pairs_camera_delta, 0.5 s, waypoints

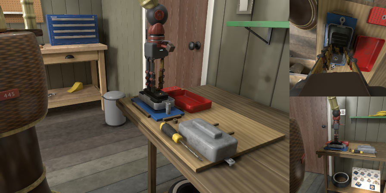R 48 -47 886, 0 94 35, 77 -22 59, 41. Base. Camera 377, 0 -94 -34

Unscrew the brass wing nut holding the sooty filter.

position x=-1 y=+1 z=-1 rotation rx=+0.3 ry=+64.6 rz=+23.9 grip=+1 | base forward=+0 left=+0 turn_left=+0.0
